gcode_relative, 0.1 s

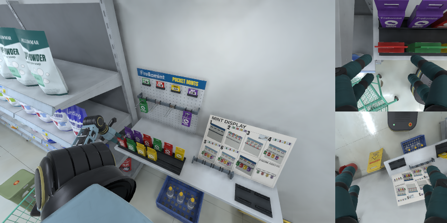R 374 -169 592, 0 0 -100, 0 100 0, 112, tips 19 -66 131, 19 66 131, -19 66 131, -19 -66 131. L 223 635 128, 29 11 -95, 34 -94 0, 62, tips 19 39 131, 19 -39 131, -19 -39 131, -19 38 131. Base. Head 45 40. Camera 111 61 762, 54 54 -64, 71 -71 0

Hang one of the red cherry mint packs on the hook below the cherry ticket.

T2 G91 G1 X3.6 Y1.6 Z-10.3 A0.0 B0.0 C0.0 S61.9
